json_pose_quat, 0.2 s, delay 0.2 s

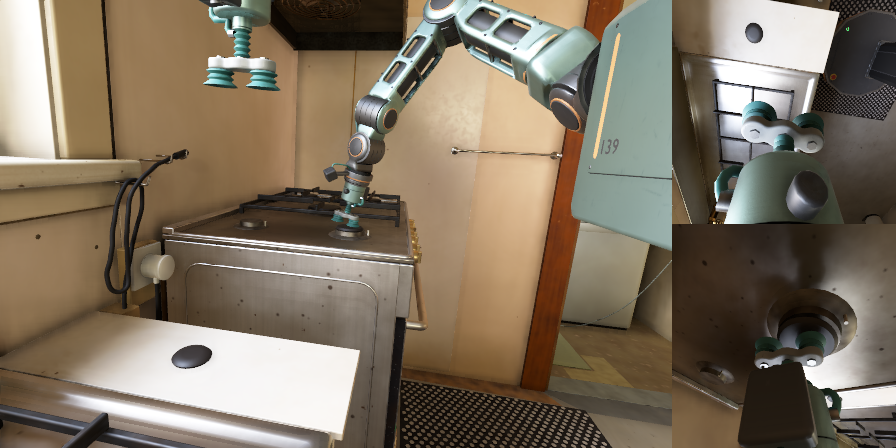R 488 -459 140, 23 -12 -97, -86 43 -26, 40. L 524 43 365, 4 -6 -100, -99 11 -5, 40. Camera 364 379 304, 17 -97 -20, -98 -18 5
{"right": {"position": [0.488, -0.459, 0.140], "rotation": [0.069, -0.521, 0.843, -0.112], "gripper": 0.040}, "left": {"position": [0.524, 0.043, 0.365], "rotation": [0.003, 0.664, -0.746, 0.036], "gripper": 0.040}}

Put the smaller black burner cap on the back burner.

{"right": {"position": [0.509, -0.409, 0.176], "rotation": [0.095, -0.574, 0.803, -0.127]}, "left": {"position": [0.524, 0.044, 0.365], "rotation": [0.003, 0.664, -0.746, 0.037]}}
